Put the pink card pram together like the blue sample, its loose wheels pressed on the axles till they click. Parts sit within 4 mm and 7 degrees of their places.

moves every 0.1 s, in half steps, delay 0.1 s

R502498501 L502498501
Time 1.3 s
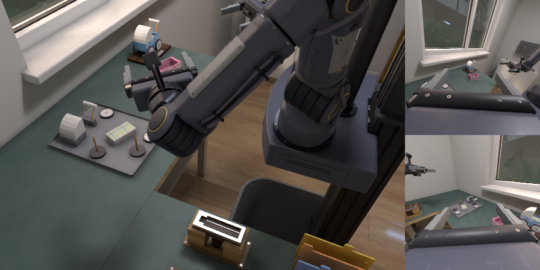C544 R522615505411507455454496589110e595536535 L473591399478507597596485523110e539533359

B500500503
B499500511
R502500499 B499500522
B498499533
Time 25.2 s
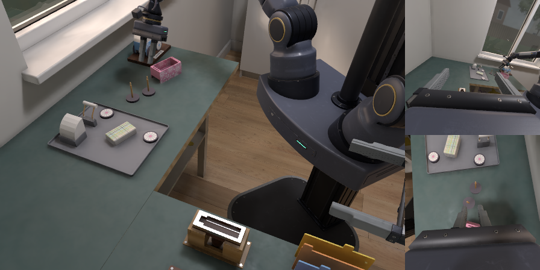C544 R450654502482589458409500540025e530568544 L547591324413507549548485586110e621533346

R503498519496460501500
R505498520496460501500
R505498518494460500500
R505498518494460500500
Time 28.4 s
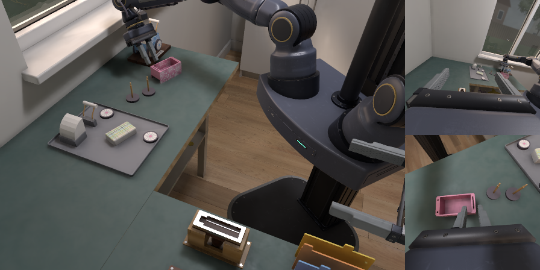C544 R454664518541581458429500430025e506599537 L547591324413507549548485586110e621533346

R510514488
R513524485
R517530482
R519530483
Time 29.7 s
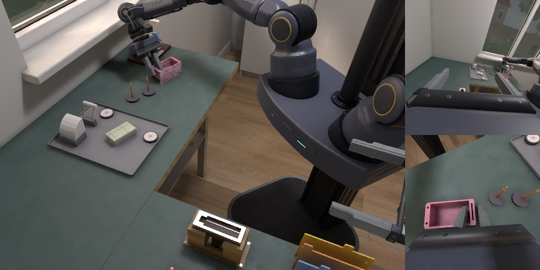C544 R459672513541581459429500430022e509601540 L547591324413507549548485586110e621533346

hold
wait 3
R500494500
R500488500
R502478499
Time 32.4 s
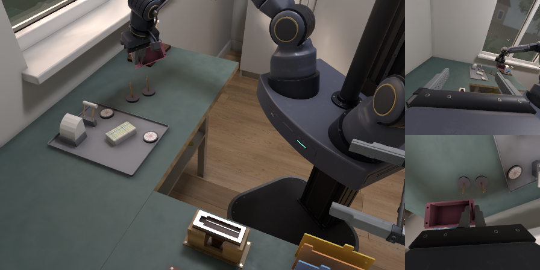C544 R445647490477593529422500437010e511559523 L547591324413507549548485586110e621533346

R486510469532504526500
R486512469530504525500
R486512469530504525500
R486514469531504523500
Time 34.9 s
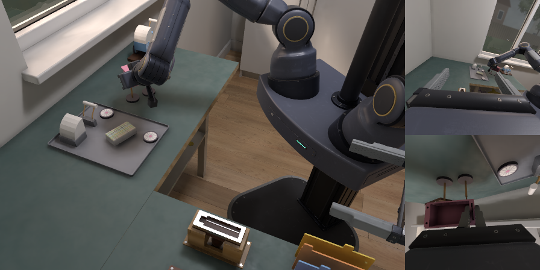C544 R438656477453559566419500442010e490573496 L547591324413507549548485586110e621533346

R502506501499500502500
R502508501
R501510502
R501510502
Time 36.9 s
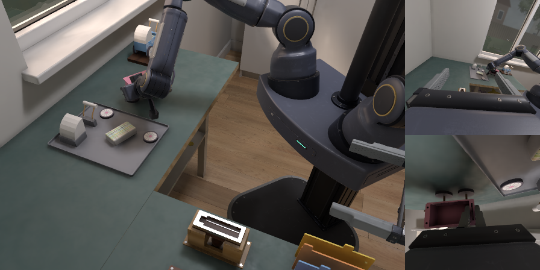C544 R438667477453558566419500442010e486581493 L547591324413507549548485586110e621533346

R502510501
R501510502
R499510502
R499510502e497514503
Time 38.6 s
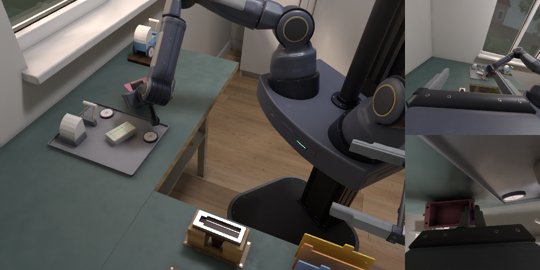C544 R438674477452558566419500441012e485586493 L547591324413507549548485586110e621533346

hold
hold
R505494497
R509488490
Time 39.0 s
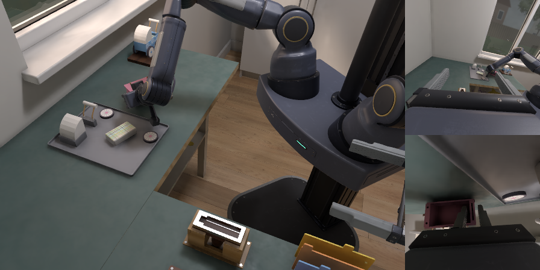C544 R438674477452558566419500441025e485586493 L547591324413507549548485586110e621533346

R516480481
R522472473
R528468468500502500531
R526470466498504499500
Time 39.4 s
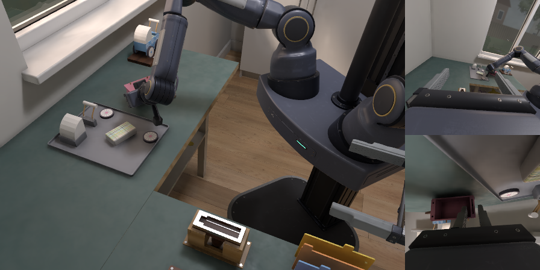C544 R442670472452559565419500441025e485584491 L547591324413507549548485586110e621533346

R517476476493510496500
R504486485486516490500
R493494496481524486500e500506521
R490500499477526487500e500510523
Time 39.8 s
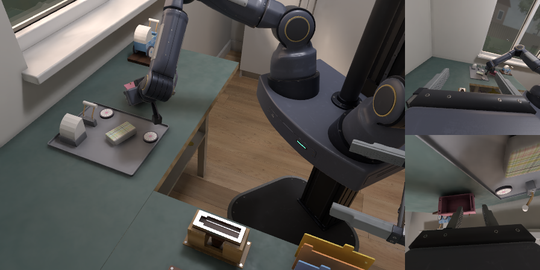C544 R444666468461565565414500448052e486581489 L547591324413507549548485586110e621533346

R488502499475528487500e500510521
R488500499474528489500
R487500496474530491500
R487500496471528492500
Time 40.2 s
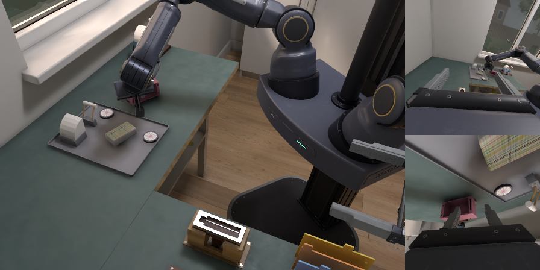C544 R441666467480579558406500467056e486583494 L547591324413507549548485586110e621533346

R485502496471528492500
R484500498472528494500
R485502494472528496500
R485502496471528498500
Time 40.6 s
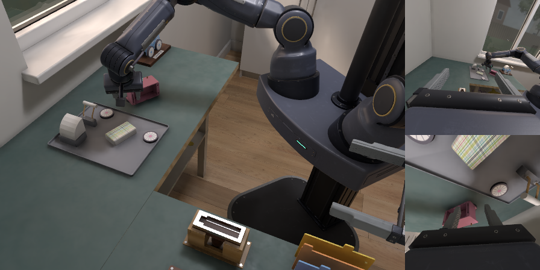C544 R438666466494590543401500488056e486585498 L547591324413507549548485586110e621533346

R485502496471528498500
R483502493471528500500
R483502493470528502500
R481502493472528503500
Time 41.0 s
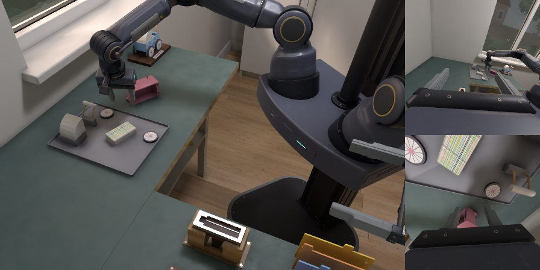C544 R434667465502597524400500508056e487588502 L547591324413507549548485586110e621533346

R481500495472528505500
R481500493471528507500
R479500494473530509500
R477502494473528509500
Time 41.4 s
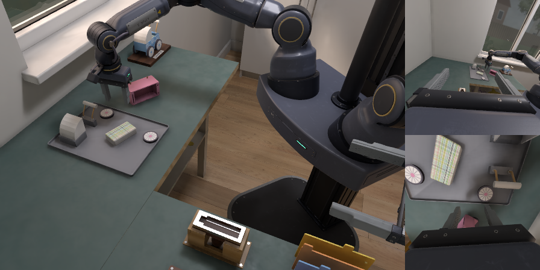C544 R429667463500600501405500532056e489591510 L547591324413507549548485586110e621533346

R477502494472528511500e509522534
R479502494474528511500
R479502494475528514500
R477502494475528514500
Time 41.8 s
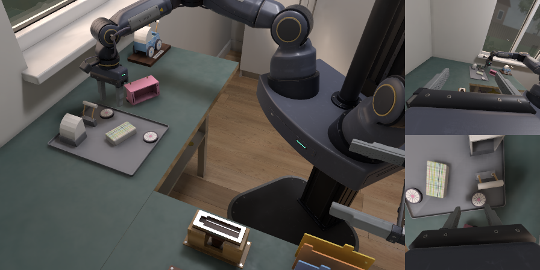C544 R425668462492599486412500548056e491594515 L547591324413507549548485586110e621533346

R476504496475526514500
R478508496477524514500
R486510498484518512500
R494512498494510507500
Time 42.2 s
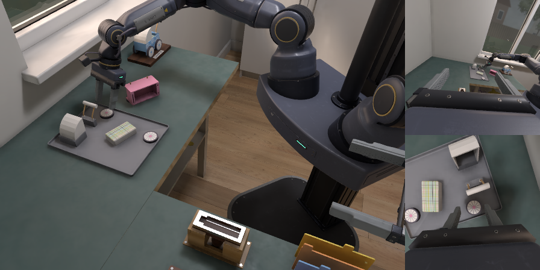C544 R420670461478594473423500564056e494597522 L547591324413507549548485586110e621533346

R498512499
hold
R501502502
hold
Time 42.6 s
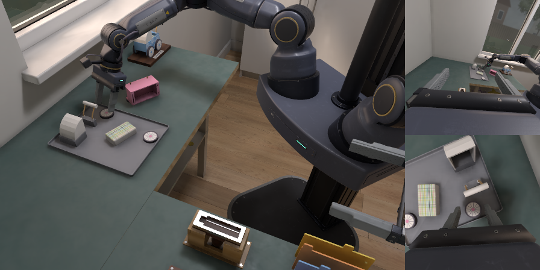C544 R419672461475593472425500566056e494598522 L547591324413507549548485586110e621533346

hold
hold
R502504501498500501500
R502512501
R502522501
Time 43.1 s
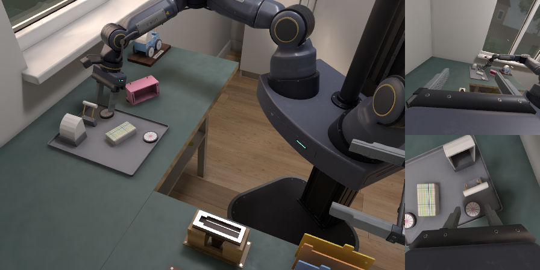C544 R419672461475593472425500566056e495598523 L547591324413507549548485586110e621533346

R500528500
R500524500
R502518501
hold
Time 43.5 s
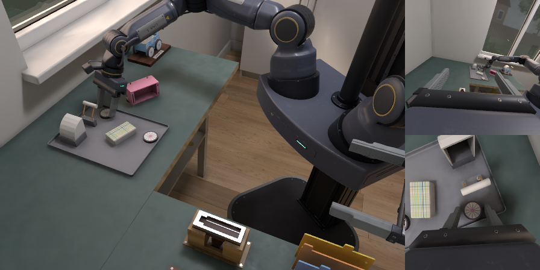C544 R419678461475592471425500566056e494601523 L547591324413507549548485586110e621533346

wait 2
R502498501500500500460
R502498501500500500460
R502498501500500500460
hold
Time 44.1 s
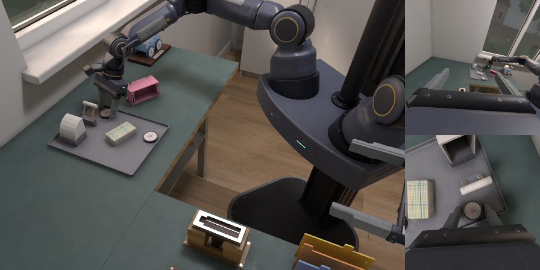C544 R419679461475592471425500566056e494602523 L547591324413507549548485586110e621533346

hold
R502498501500500500460
R500498500500500500490
R500498500500500500490
R502498501500500500490
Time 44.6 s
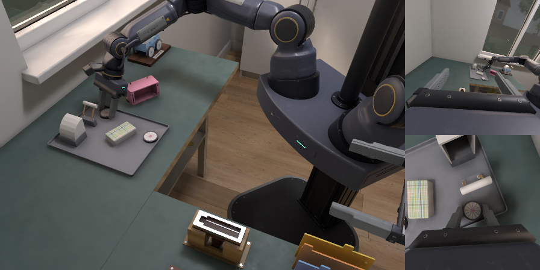C544 R419679461475593471425500566047e494602522 L547591324413507549548485586110e621533346

hold
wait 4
R502494501
R502486501
R502476501
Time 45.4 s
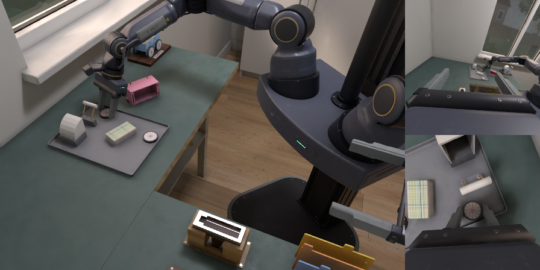C544 R419679461475593471425500566047e494602522 L547591324413507549548485586110e621533346

R500464500
R500448500
R502434501
R507424506500504500500
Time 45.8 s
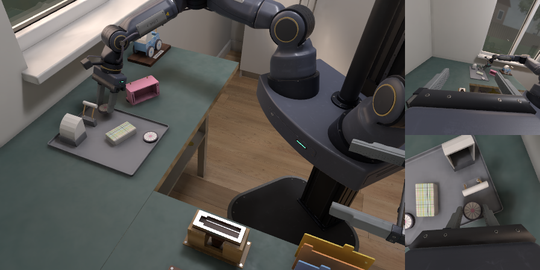C544 R419672461475593472425500566047e495598523 L547591324413507549548485586110e621533346

R515422514500512500500
R524440527500522500500
R533462538500530500500
R539480546498536499500e540458534
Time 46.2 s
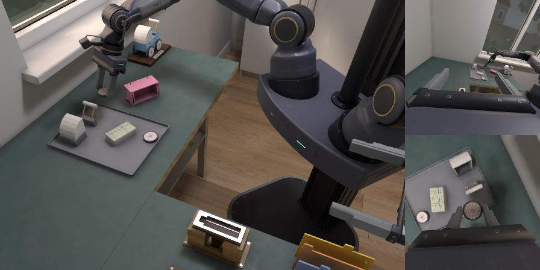C544 R421657464473593474431500572047e499587526 L547591324413507549548485586110e621533346

R542488551500538500500e543458533
R544494552500538500500
R544498552500540500500
R542504549500540500500
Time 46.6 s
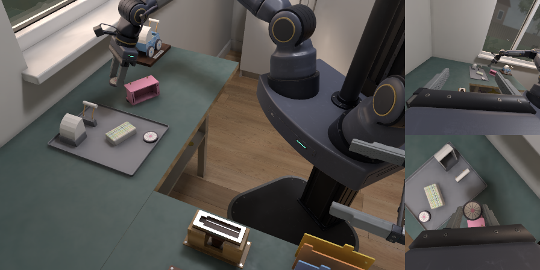C544 R430654474466592482452500588047e508577532 L547591324413507549548485586110e621533346

R541510547501536498500
R535516539500530500500
R525520528500522500500
R514518516
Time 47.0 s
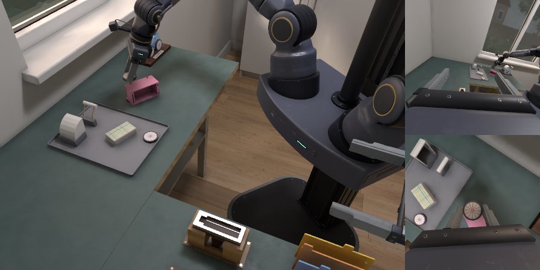C544 R438656483463592491477500597047e515569534 L547591324413507549548485586110e621533346

R504512507500504500500
hold
R502502501
hold
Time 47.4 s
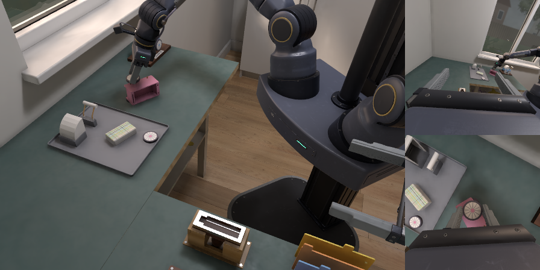C544 R440659485462592493482500598047e515569534 L547591324413507549548485586110e621533346

hold
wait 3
R498500499
R492502498501500498500
R488504497
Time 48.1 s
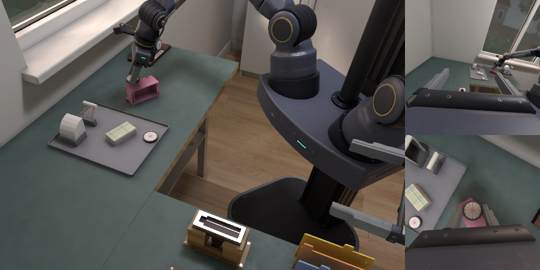C544 R439660485463592493482500598047e515569534 L547591324413507549548485586110e621533346

R490504497501500498500
R494502498
hold
hold
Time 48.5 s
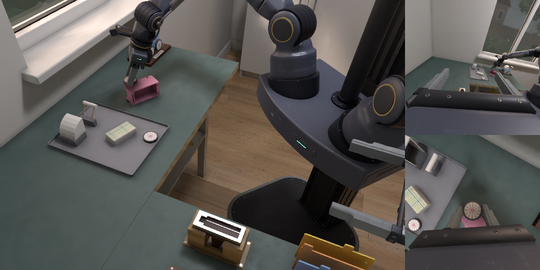C544 R437661484464593493482500598047e513571533 L547591324413507549548485586110e621533346

hold
R502500501
R500502500
R500504500
R502506501
R502508501
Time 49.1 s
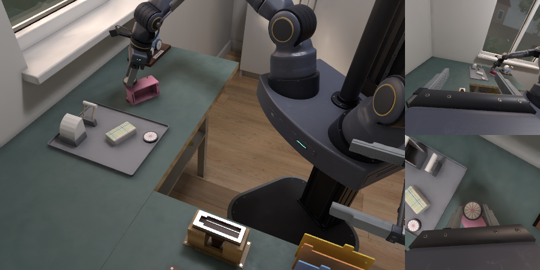C544 R437661484464593493482500598047e512572533 L547591324413507549548485586110e621533346

R502510501
R502512501
R502512501
R504514499e495516505
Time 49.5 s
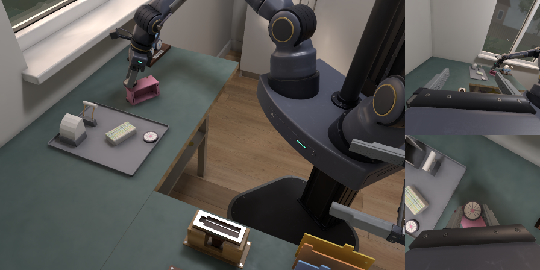C544 R437663484463593493482500598047e512573533 L547591324413507549548485586110e621533346

R504518501e495518505
R504522501
R502498501
hold
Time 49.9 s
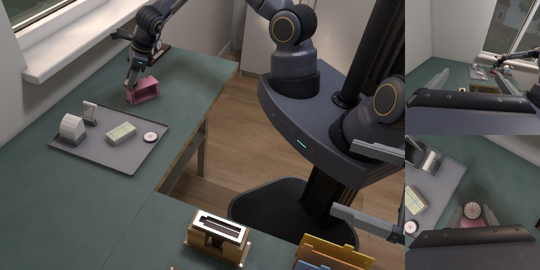C544 R437663484462592494482500598047e512574534 L547591324413507549548485586110e621533346

hold
hold
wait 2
R502496499
hold
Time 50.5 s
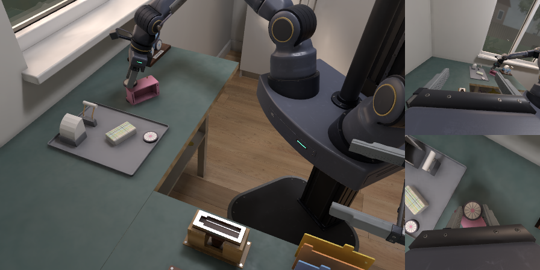C544 R437663484464593494482500598047e512573534 L547591324413507549548485586110e621533346

R502494501
R502492501
hold
hold
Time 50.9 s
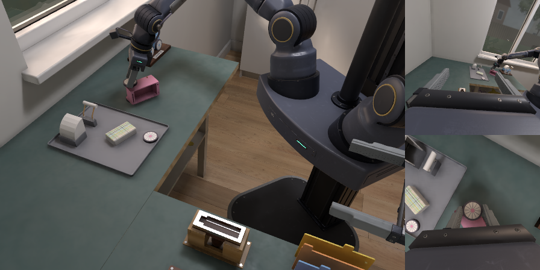C544 R437662484464593493482500598047e512573534 L547591324413507549548485586110e621533346

hold
R502500501
R501502502
R501504502
R501504502500500500510
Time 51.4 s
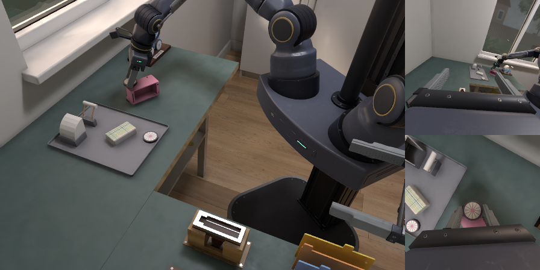C544 R437663484464593493482500598047e512573534 L547591324413507549548485586110e621533346

R502502501500500500509
hold
hold
hold
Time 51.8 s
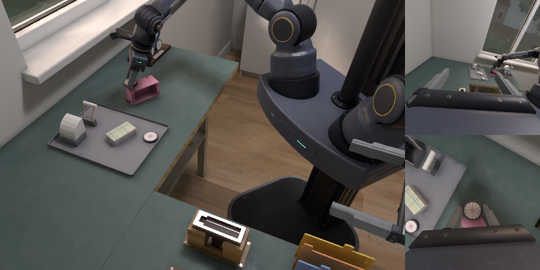C544 R437663484464593493482500598054e512573534 L547591324413507549548485586110e621533346

hold
R502496501
R502492501
R502484501
R502470501
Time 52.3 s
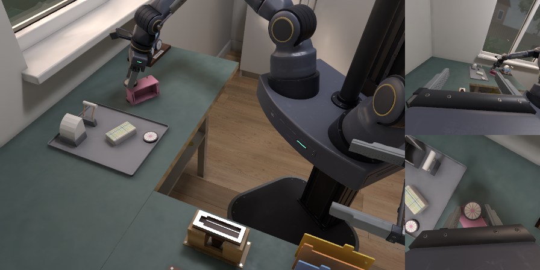C544 R437663484464593493482500598056e512573534 L547591324413507549548485586110e621533346

R503458497
R509456484500504500500
R516464463500506500500
R528478435500510500500
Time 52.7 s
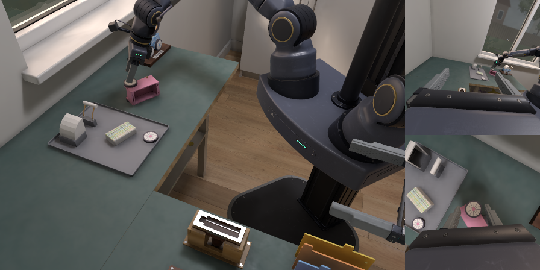C544 R438656483464593494483500599056e514569533 L547591324413507549548485586110e621533346

R538494415500514500500
R543508404500516500500e460494449
R547520399500518500500e451508445
R546530401500518500500e444520439
